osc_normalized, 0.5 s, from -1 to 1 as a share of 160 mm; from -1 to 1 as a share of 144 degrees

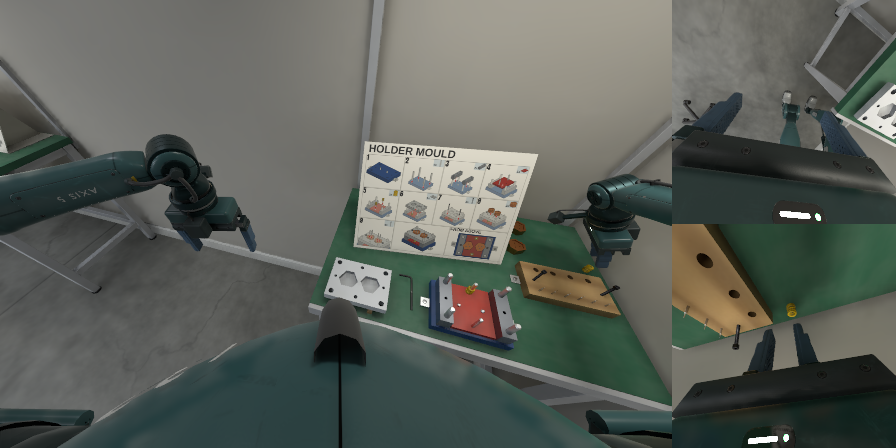R 437 -668 72, -19 -45 -87, 93 -37 -1, 27. L 400 248 161, 0 0 -100, 0 -100 0, 110. Base. Camera 108 1 554, 67 1 -74, 1 -100 0

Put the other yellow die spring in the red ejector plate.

[0.028, -0.117, -0.087, -0.012, 0.003, 0.032, 0.51, 0.000, 0.000, 0.000, 0.000, 0.000, 0.000, -1.00, 0.000, 0.000, 0.000]
